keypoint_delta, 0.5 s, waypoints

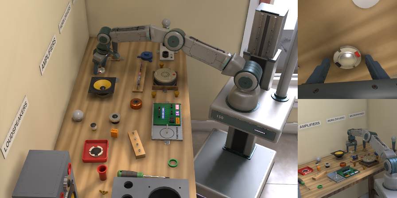R -265 1133 1603, -22 97 11, -42 0 -91, 74. Base. Camera 1153, 0 64 76, 100 0 0

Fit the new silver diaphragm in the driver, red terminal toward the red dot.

R500506500498500496502500504 B500500500
